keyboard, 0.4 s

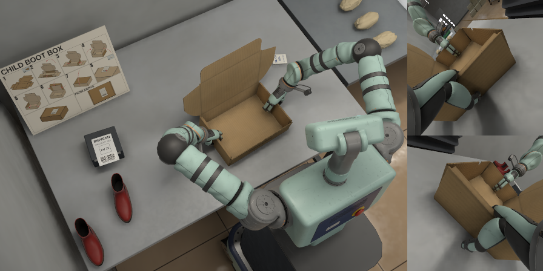R 341 1675 907, 5 100 4, -83 6 -55, 37, tips 12 14 105, 18 63 105, 3 63 105. L 85 1671 738, -2 100 -2, -83 -3 -56, 13, tips 15 -43 98, 18 -68 105, 4 -69 105. Base. Camera 1696, 3 91 42, 100 -3 0

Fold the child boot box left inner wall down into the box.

R> f2 x4 thumb 0 2 0 index 0 -1 1 L> f2 z18 thumb -2 22 4 index 1 -7 2 middle 0 3 2
